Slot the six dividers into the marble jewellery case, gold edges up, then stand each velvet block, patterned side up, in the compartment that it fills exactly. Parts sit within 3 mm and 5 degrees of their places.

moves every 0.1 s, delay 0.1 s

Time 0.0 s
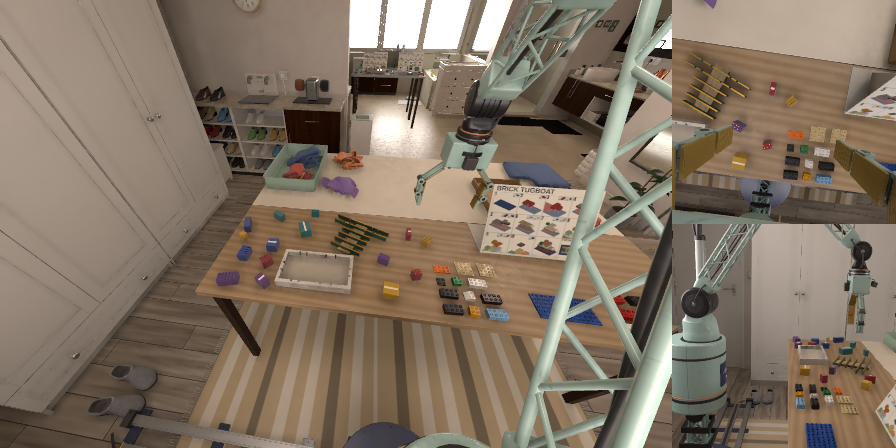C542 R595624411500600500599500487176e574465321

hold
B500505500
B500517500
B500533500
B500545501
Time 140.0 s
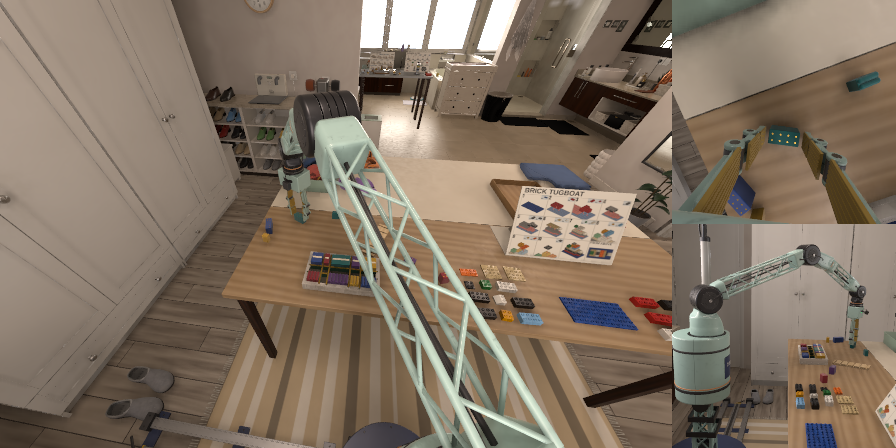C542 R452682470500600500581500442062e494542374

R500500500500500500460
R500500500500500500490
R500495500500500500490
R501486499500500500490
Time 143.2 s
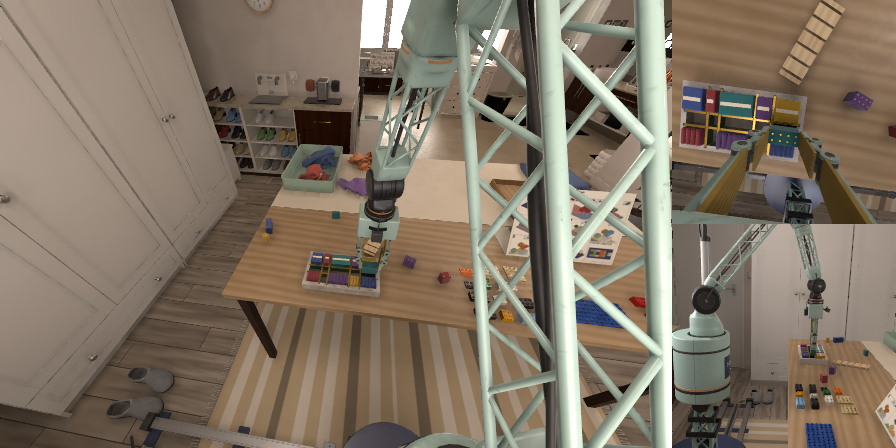C542 R530668381500600500599500487057e538475335

hold
hold
R500505500
R500511500
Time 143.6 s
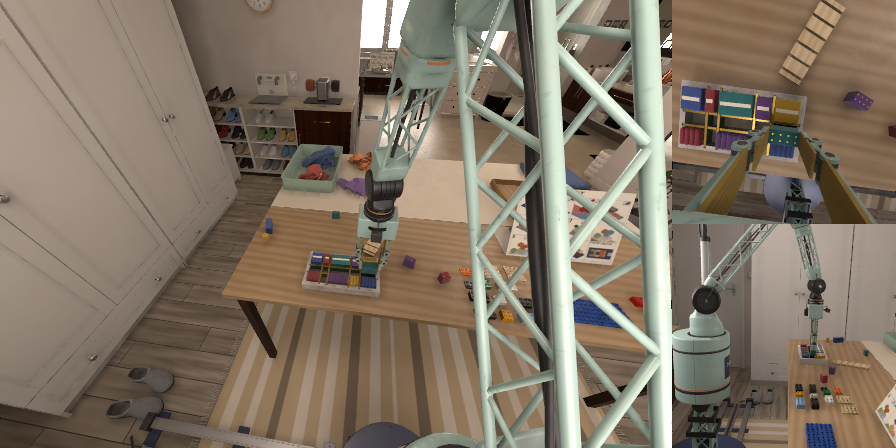C542 R530668381500600500599500487057e537475336

R500515500
R500514500
R500512500
R500512500
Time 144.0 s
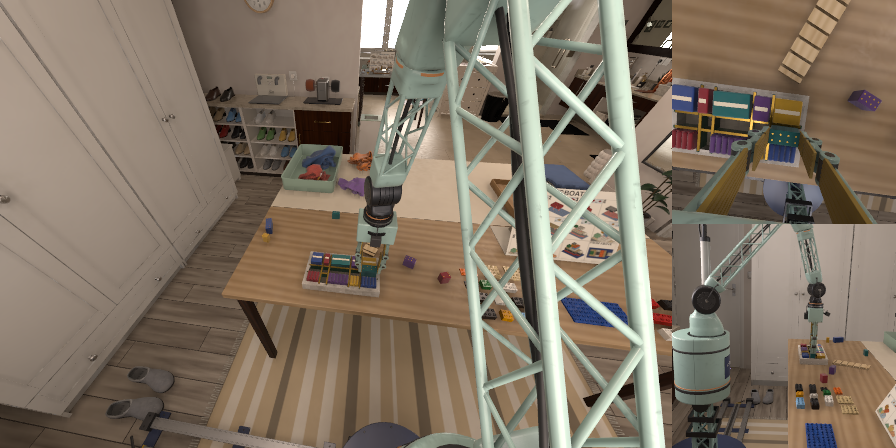C542 R530674381500600500599500487057e537479340

R500511500
R500509500
R500507500
R500505500
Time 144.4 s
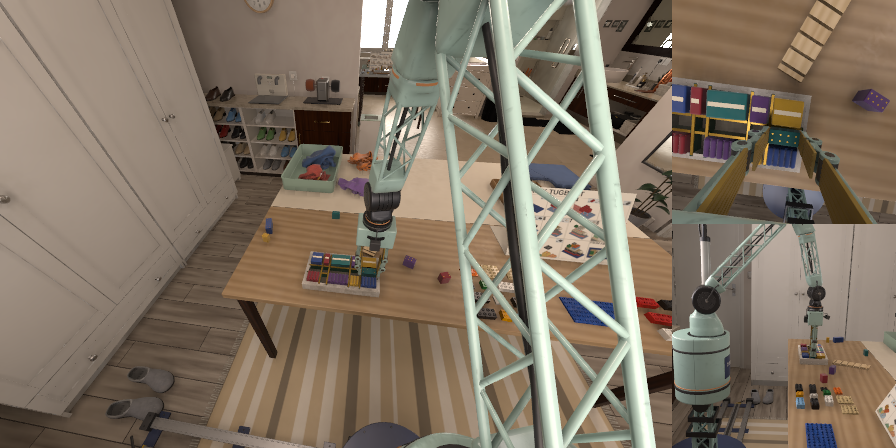C542 R530678381500600500599500487057e536482344

hold
hold
hold
R500501500500500500510
R500501500500500500507
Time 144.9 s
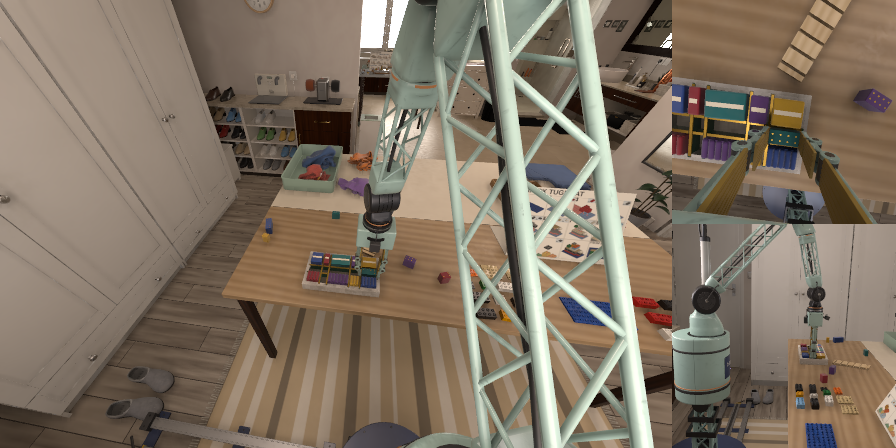C542 R530679381500600500599500487057e536482344

hold
hold
R500494500
R500485501
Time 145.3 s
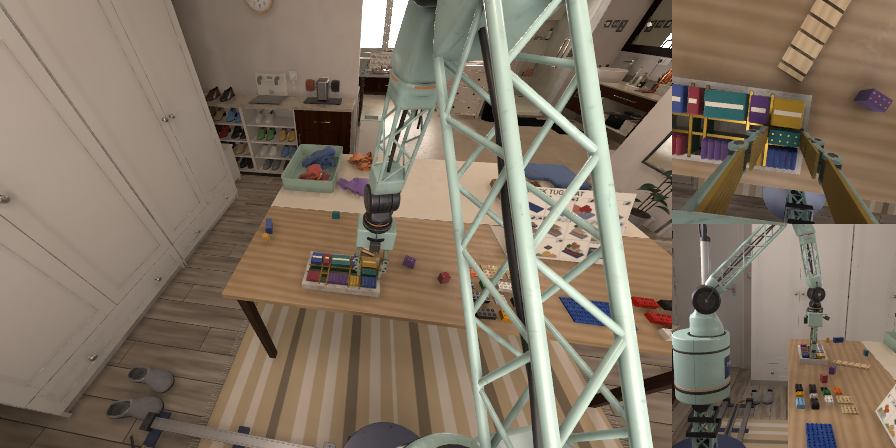C542 R530678381500600500599500487064e536482343

R496481512
R490485530500499500500
R485493545
R483498550
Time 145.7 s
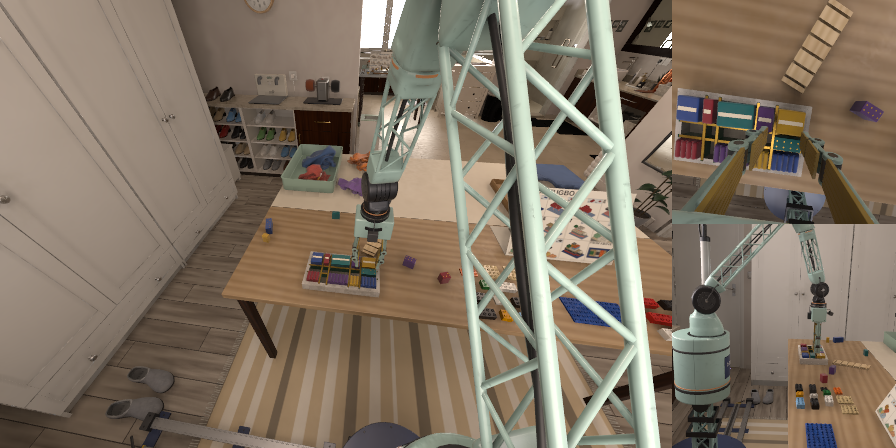C542 R527672392500600500599500488064e535481342

R483501551
R483502552501499500500
R483501552
R483501551
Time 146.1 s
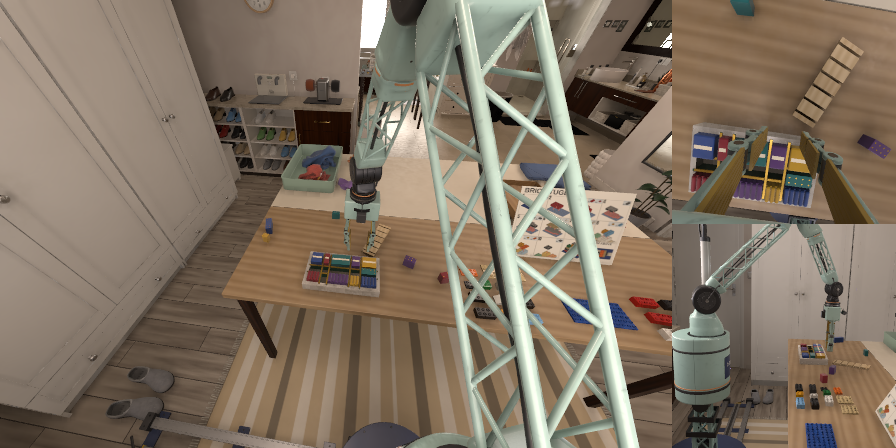C542 R519672415501600498599499489064e531489350

R483502550
R482502551503499501500
R482502552
R483502552
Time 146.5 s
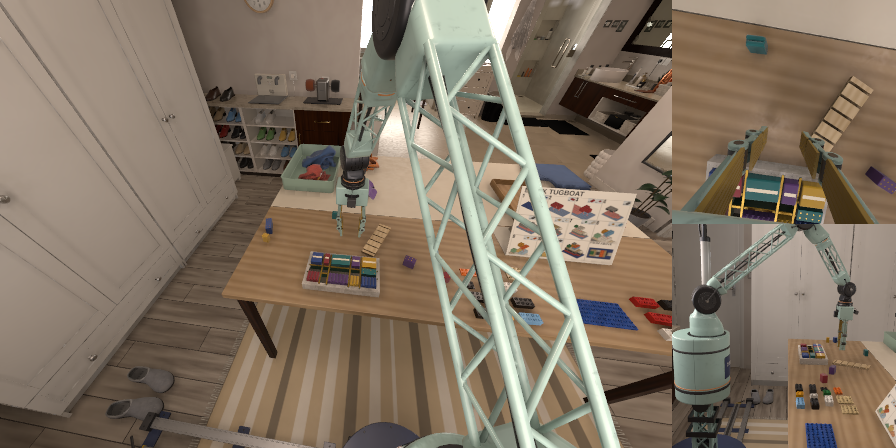C542 R512673434501600498599499490064e528500359

R484502552
R483502551502499501500
R483502551
R483502551
